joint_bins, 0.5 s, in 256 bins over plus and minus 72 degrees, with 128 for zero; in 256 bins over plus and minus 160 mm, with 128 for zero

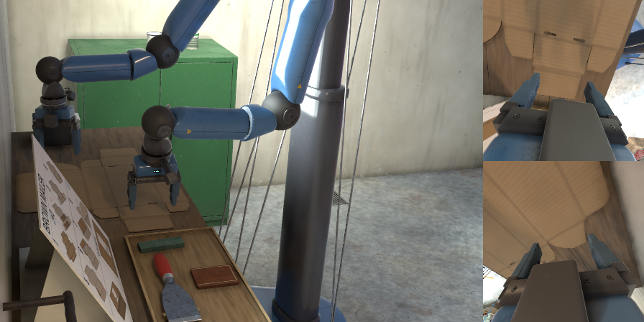R joints 1 29 61 1 -93 -59, 596 -216 67, -5 3 -100, 85 -52 -6, 94. L joints 1 5 92 14 -99 -97, 459 168 54, -4 -24 -97, -99 15 0, 90. Torso joints 783. Base. Camera 943 1462 708, -45 -81 -37, -88 47 6

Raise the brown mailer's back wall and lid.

128 133 111 128 140 128 255 128 131 112 128 141 125 244 128 128 128 128
